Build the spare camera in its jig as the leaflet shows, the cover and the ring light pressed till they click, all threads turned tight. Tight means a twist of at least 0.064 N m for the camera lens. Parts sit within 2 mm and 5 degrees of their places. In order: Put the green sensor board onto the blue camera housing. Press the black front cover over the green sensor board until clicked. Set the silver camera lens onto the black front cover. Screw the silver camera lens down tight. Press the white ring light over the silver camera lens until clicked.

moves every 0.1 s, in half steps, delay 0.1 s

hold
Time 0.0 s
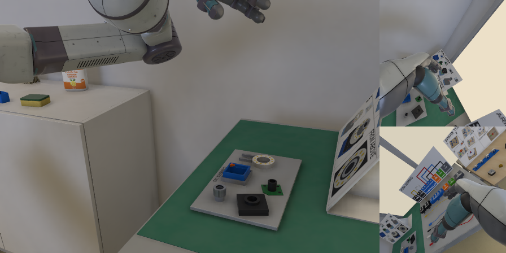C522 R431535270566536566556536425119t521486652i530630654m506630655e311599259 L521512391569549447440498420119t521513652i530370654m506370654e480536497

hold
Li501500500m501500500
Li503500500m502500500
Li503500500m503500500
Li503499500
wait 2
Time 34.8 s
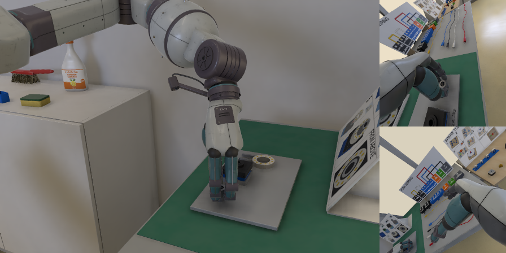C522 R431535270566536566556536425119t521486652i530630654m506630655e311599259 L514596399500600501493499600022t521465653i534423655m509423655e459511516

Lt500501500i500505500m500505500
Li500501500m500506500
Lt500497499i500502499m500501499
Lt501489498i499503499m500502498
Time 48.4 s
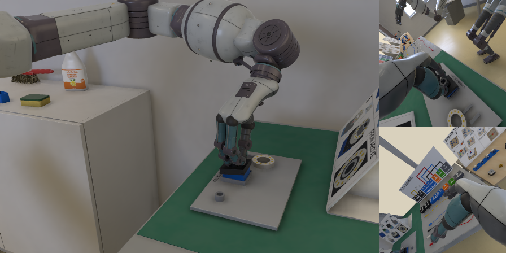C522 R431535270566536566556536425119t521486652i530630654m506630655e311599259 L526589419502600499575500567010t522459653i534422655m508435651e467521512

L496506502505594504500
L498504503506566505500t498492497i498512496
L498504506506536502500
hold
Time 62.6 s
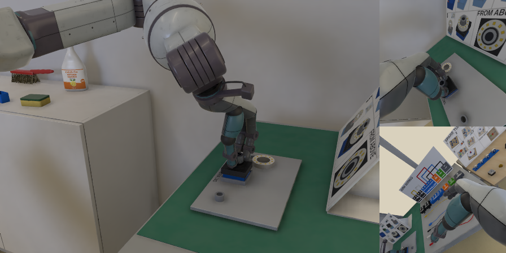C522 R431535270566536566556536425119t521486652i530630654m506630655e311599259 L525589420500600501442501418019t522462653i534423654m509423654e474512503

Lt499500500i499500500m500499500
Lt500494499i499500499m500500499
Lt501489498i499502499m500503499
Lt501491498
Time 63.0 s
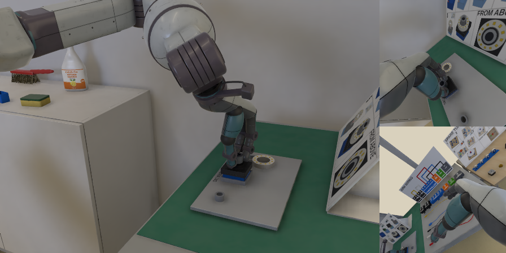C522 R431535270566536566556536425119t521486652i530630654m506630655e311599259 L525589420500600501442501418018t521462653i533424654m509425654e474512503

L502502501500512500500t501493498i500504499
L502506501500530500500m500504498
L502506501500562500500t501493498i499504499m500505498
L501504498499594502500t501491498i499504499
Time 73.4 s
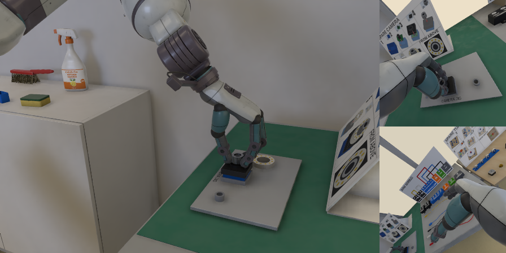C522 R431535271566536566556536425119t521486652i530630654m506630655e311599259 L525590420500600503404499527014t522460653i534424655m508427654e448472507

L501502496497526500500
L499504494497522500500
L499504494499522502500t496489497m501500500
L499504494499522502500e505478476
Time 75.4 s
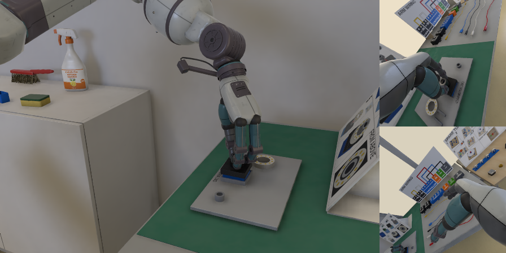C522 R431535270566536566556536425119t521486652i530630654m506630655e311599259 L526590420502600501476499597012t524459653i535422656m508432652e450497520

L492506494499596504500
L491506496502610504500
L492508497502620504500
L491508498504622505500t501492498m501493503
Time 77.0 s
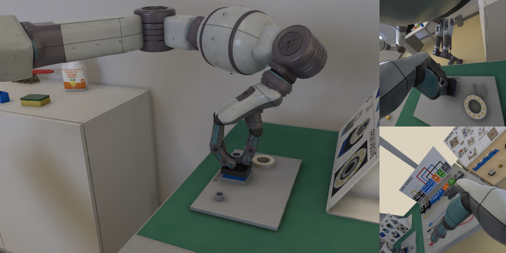C522 R431535270566536566556536425119t521486652i530630654m506630655e311599259 L525590419500600500599500512013t517461653i533426655m509428654e479530498

L500498503t499500500i501500500m500499500
L500498503503494500500t500501500i500499500
L500498503503484500500m500499500
L499498502500466500500t501501500i499499500m500499500
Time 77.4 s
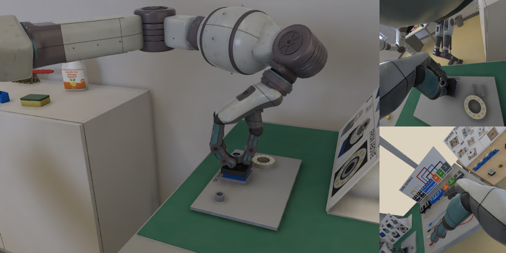C522 R431535270566536566556536425119t521486652i530630654m506630655e311599259 L525590419500600501599500513016t516462653i534424655m509427654e479530498

L499498502500442500500t501501500m500498500
L500498503500420500500t501505500i500495500m500494500
L502498501498402499500t504506500i500493499m500492500
L502498501498394499500t504504500i500495499e426432565
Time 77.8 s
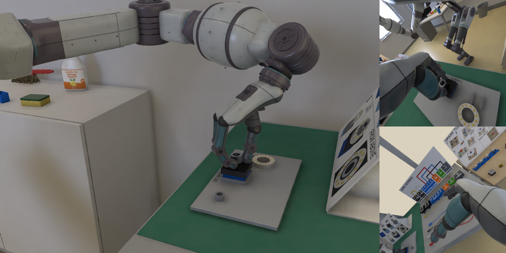C522 R431535270566536566556536425119t521486652i530630654m506630655e311599259 L525590419500600502584499554023t516465653i533421655m509423654e472521507

L500498503497390498500t504500500
L499498502496390499500i501500500
L500498503497388498500
L500496500497398498500
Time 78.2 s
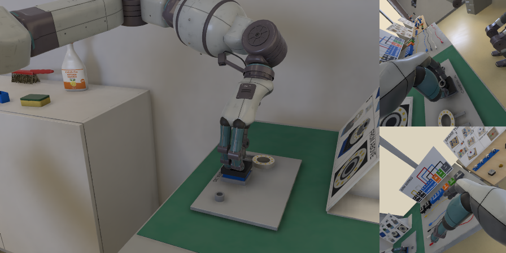C522 R431535270566536566556536425119t521486652i530630654m506630655e311599259 L525590419500600503534498594029t521467653i533417654m509418654e460510515

L500496500495414496500
L500498500495426496500
L499500502497434498500
L499500502498448499500e478424479
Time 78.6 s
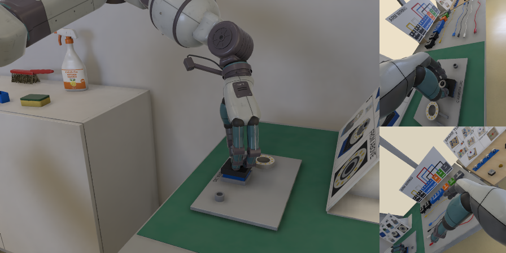C522 R431535270566536566556536425119t521486652i530630654m506630655e311599259 L526590419500600502473498596028t521466653i534418654m509418654e449493519

L498498499498460499500e486442479
L501500498498464499500e492448477
L500500500500464497500e497436465
L500500500500464497500e499426452
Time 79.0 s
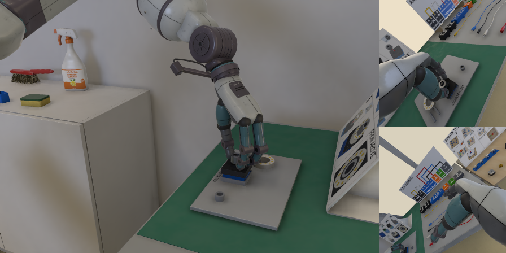C522 R431535270566536566556536425119t521486652i530630654m506630655e311599259 L526590420499600501444499583028t521466653i534418654m509418654e446480514

L498498499500466497500e503416437
L500498500500470500500e509406414
L498500499499474502500
L497502498499476502500e500482483
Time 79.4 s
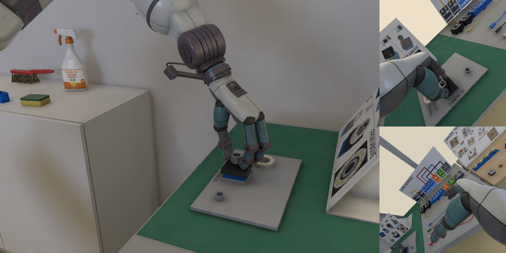C522 R431535270566536566556536425119t521486652i530630654m506630655e311599259 L526590420500600501426500567028t521466653i534418654m509418654e447464502

L498500499498476499500e495524526
L502498504500476500500
L500500503500476500500
L500500500500476500500
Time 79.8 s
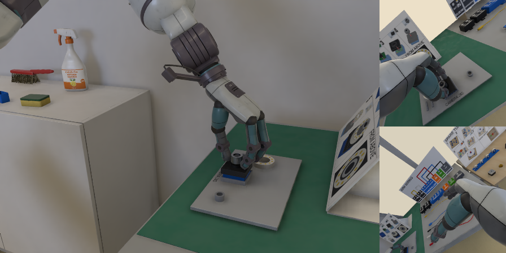C522 R431535270566536566556536425119t521486652i530630654m506630655e311599259 L525590420500600501416500554028t521466653i534418654m509418654e446464502

L500500497501476498500
L500500500501466498500
L500502500500440500500
L500502500500416500500
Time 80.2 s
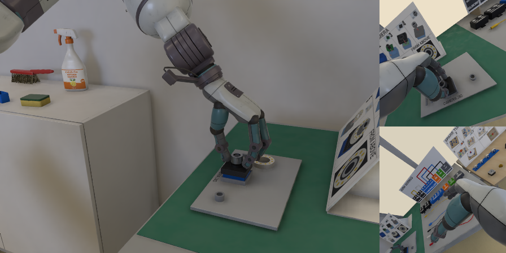C522 R431535270566536566556536425119t521486652i530630654m506630655e311599259 L525590420500600501407500538028t521466653i534418654m509418654e447471508

L501502498502400501500
L501502498503394500500
L498502499503390500500
L497502500504394501500e593596460
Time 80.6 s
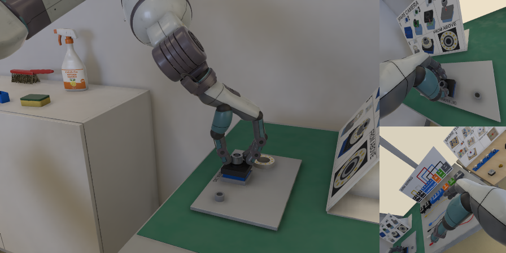C522 R431535270566536566556536425119t521486652i530630654m506630655e311599259 L526590420500600499403500475028t521466653i534418654m509418654e457484508

L499502502503408502500e579584462
L499504502503430502500
L497502500503460502500
hold
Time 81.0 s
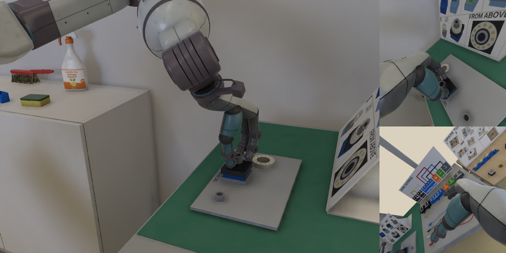C522 R431535270566536566556536425119t521486652i530630654m506630655e311599259 L526590420501600499440500420028t521466653i534418654m509418654e472501501

hold
hold
L500500500502500501500
hold
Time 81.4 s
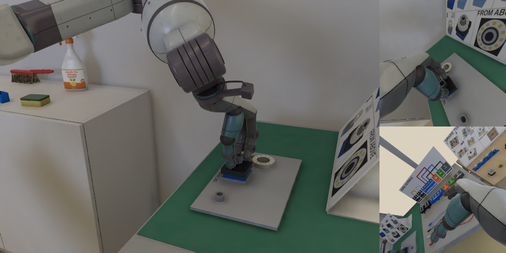C522 R431535270566536566556536425119t521486652i530630654m506630655e311599259 L525590420500600500442500418028t521466653i534418654m509418654e473502500

hold
Lt500497500i500503500m500503500
L500500500t500495500i500505500m500504500
Lm500504500
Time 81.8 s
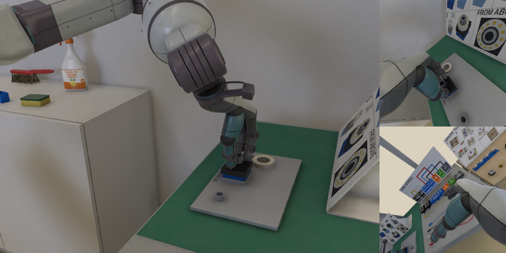C522 R431535270566536566556536425119t521486652i530630654m506630655e311599259 L525590420500600501442501418025t521465653i534419655m509420654e473503500

Lt500496500i500505500m500504500
Lt500501500i500505500m500504500
Li500505500m500504500
Li499500500m500505500
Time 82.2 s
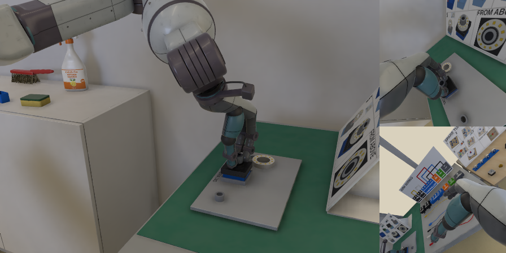C522 R431535270566536566556536425119t521486652i530630654m506630655e311599259 L525590420500600501442501418018t521463653i534425655m509424654e473503500

Lt501498500i499501500m500499500
Lt501493499i499502499m500501499
Lt501489498i499505499m500502499
L500502500500508500500t501493498i500504499
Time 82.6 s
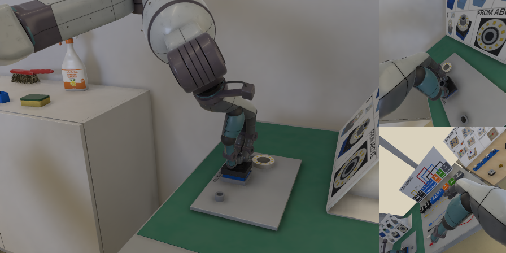C522 R431535270566536566556536425119t521486652i530630654m506630655e311599259 L525590420500600501442501418018t521463653i534425655m509425654e473503500

L500506500500522500500t501493498m500503499
L501506498500552500500t501493498i499505498m500504498
L501504498500584500500t500492498
L501502498498608499500t500491498
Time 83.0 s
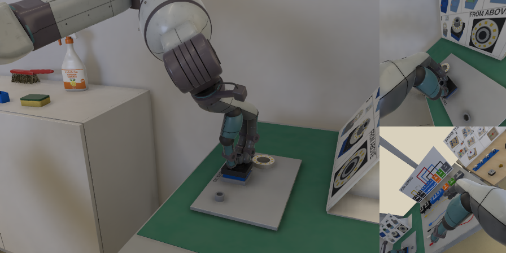C522 R431535270566536566556536425119t521486652i530630654m506630655e311599259 L526590420500600502425501434016t521462653i534426654m509426654e467492502

L500502500497614500500t500489497i499505498m500505498
L500502500497612500500
L500502500497606500500
L498502499497598500500i499506499
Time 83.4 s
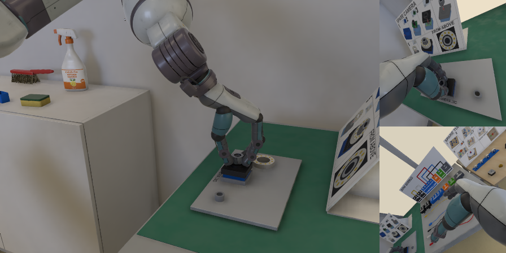C522 R431535270566536566556536425119t521486652i530630654m506630655e311599259 L526590420500600502400500495016t522462653i533426654m509425654e454478507

L500502500496572499500
L500502500496544499500
L501502498497528500500
L500502497499524502500
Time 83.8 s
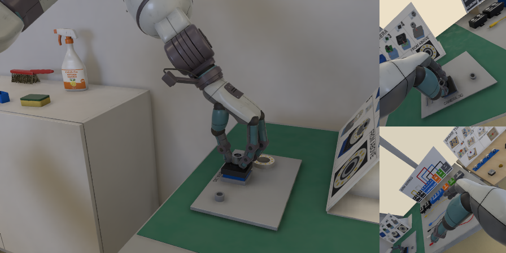C522 R431535270566536566556536425119t521486652i530630654m506630655e311599259 L526590420501600502411500545015t522461653i534426655m509425654e447468506

L500502497499524502500e503470472
L498502499499524502500t498490498e506472469
L497504498499526502500e508470466
L500504497499524502500e509476469
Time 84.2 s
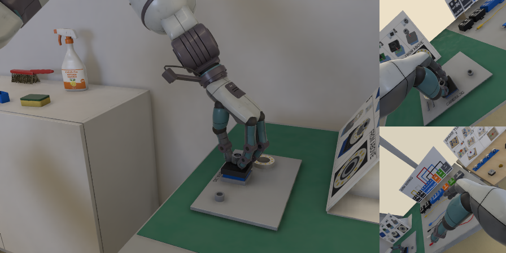C522 R431535270566536566556536425119t521486652i530630654m506630655e311599259 L526590420500600502419499559015t522461653i534425655m509426654e447462500

L501502498500524500500e502514511
L501502498500524500500e495562559
L500502497499528502500e491600591
L498504496498530503500e492602584
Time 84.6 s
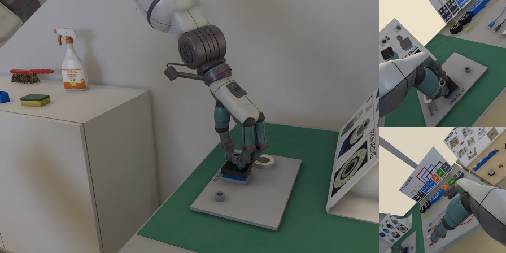C522 R431535270566536566556536425119t521486652i530630654m506630655e311599259 L526590420501600502430499571015t522461653i534425655m508428654e447463501

L496504495499532502500t496491497m500502499e496590565
L496502495499532502500e501574546
L498502496499532502500
L498504499500530503500e509552522
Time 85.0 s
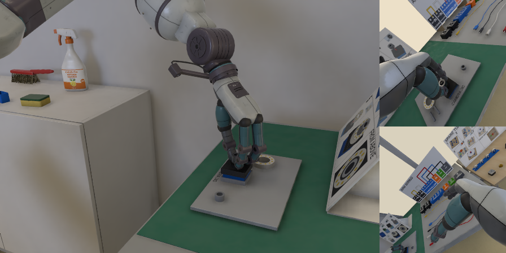C522 R431535270566536566556536425119t521486652i530630654m506630655e311599259 L526590420501600501446500584015t520461653i534426655m508427654e446480514

L498504499502530501500e512540511
L497502498502540501500t501490498e516550512
L497502498500558503500
L497504498500574503500
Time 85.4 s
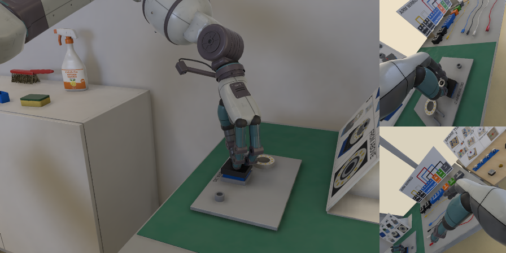C522 R431535270566536566556536425119t521486652i530630654m506630655e311599259 L526590420501600501466499594014t519461653i534426655m508427654e448490518

L497504498500588503500
L494504498502602504500
L492506497502614504500t497492498m501499500
L494506498503620502500i499510497
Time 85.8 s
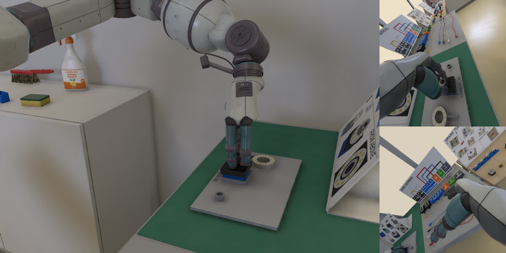C522 R431535271566536566556536425119t521486652i530630654m506630655e311599259 L526590420502600500523500597013t521460653i534423656m508429653e457508518

L494508498505622504500i499509497m501498501
L494508501506620502500t499492497i499508497m501495502
L496506502506606502500t501489497i498511497m501501500
L498502503506580502500
